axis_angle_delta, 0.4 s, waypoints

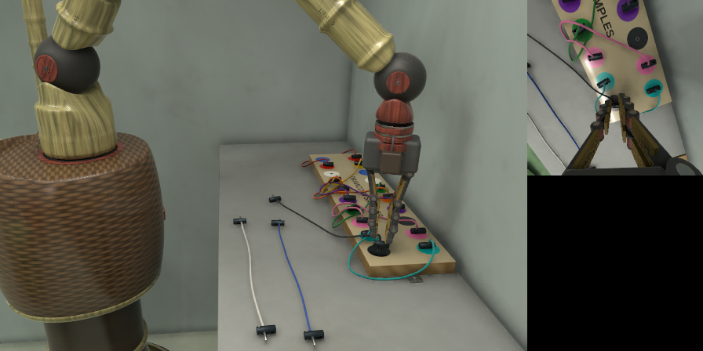R 537 -450 70, 0 0 -100, 80 -60 -1, 14. Base. Camera 56 -1056 475, 35 86 -37, 93 -37 0

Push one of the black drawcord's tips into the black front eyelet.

position: -0.4 0.4 -1.8
base: 0.0 0.0 0.0
